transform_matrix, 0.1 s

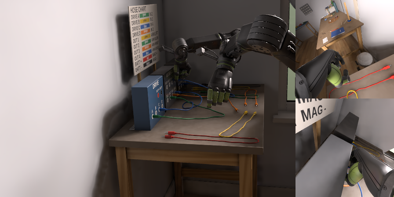R 651 -258 105, 20 4 -98, -4 -100 -5, 0, tips 16 35 106, 19 56 108, 6 45 63, -10 43 56, -22 42 51. L 398 283 137, 24 0 -97, 1 -100 0, 9, tips 18 -30 107, 18 -64 108, 7 -43 74, -10 -40 66, -21 -39 59. Base. Camera 201 1483 504, 32 -91 -26, -95 -32 -7
right matrix: 0.979 -0.044 0.198 0.651 -0.052 -0.998 0.037 -0.258 0.196 -0.046 -0.979 0.105; gripper: 0.000; thumb: 0.016 0.035 0.106; index: 0.019 0.056 0.108; middle: 0.006 0.045 0.063; ring: -0.010 0.043 0.056; little: -0.022 0.042 0.051
left matrix: 0.971 0.008 0.240 0.398 0.008 -1.000 0.001 0.283 0.240 0.001 -0.971 0.137; gripper: 0.009; thumb: 0.018 -0.030 0.107; index: 0.018 -0.064 0.108; middle: 0.007 -0.043 0.074; ring: -0.010 -0.040 0.066; little: -0.021 -0.039 0.059
base: 0.000 0.000 0.000

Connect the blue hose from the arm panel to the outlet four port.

right matrix: 0.980 -0.043 0.196 0.649 -0.051 -0.998 0.038 -0.257 0.194 -0.047 -0.980 0.104; thumb: 0.019 0.049 0.098; index: 0.022 0.041 0.098; ring: -0.010 0.044 0.056; little: -0.021 0.041 0.051
left matrix: 0.971 0.008 0.239 0.400 0.008 -1.000 0.002 0.283 0.239 0.000 -0.971 0.137; thumb: 0.017 -0.029 0.106; index: 0.017 -0.064 0.108; middle: 0.006 -0.044 0.073
